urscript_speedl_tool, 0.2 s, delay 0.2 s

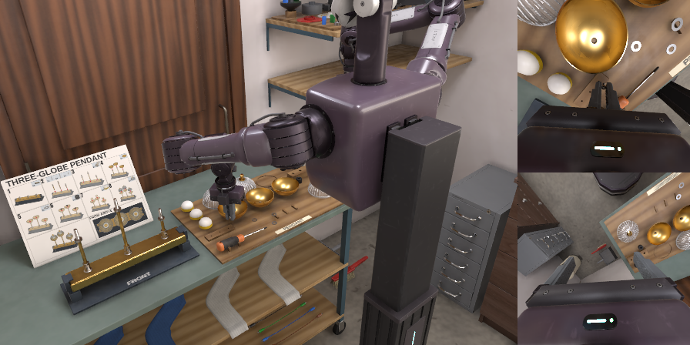R 320 569 1466, 6 100 -4, -99 6 -13, 110. L -137 866 1230, 4 100 3, 95 -3 -32, 8. Base. Camera 933, -2 49 87, 100 4 0

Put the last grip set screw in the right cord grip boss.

speedl(in_tool([0.000, 0.000, 0.000, 0.00, 0.00, 0.00]), a=5) # right
rq_move(0) # right
speedl(in_tool([0.110, 0.209, 0.033, -0.72, 0.78, -1.27]), a=5) # left
rq_move(255) # left
set_base([0.000, 0.000, 0.00])
